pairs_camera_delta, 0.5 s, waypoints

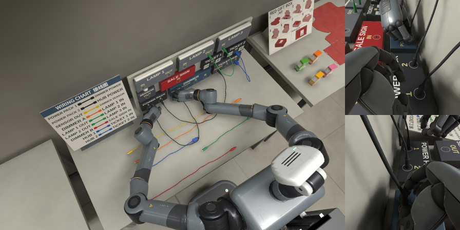R 26 -124 1434, -45 -33 83, -89 26 -38, 0, tips 15 35 106, 25 54 108, 6 46 63, -14 43 56. L -125 -25 1335, -38 -34 86, -76 64 -8, 9, tips 17 -29 108, 26 -64 109, 6 -44 74, -13 -40 67. Base. Camera 1279, 0 -43 -90

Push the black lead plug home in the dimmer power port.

R: position x=-5 y=-4 z=+1 rotation rx=-0.3 ry=-0.1 rz=-0.1 thumb thumb_x=+6 thumb_y=+23 thumb_z=-12 index index_x=-1 index_y=-20 index_z=-16 middle middle_x=+0 middle_y=+0 middle_z=+0 ring ring_x=+0 ring_y=+0 ring_z=+0 | L: position x=-1 y=+0 z=+1 rotation rx=-0.1 ry=+0.1 rz=+0.0 grip=+1 thumb thumb_x=+0 thumb_y=+0 thumb_z=+0 index index_x=+0 index_y=+0 index_z=+0 middle middle_x=+0 middle_y=+0 middle_z=+0 ring ring_x=+0 ring_y=+0 ring_z=+0 | base forward=+0 left=+0 turn_left=+0.0
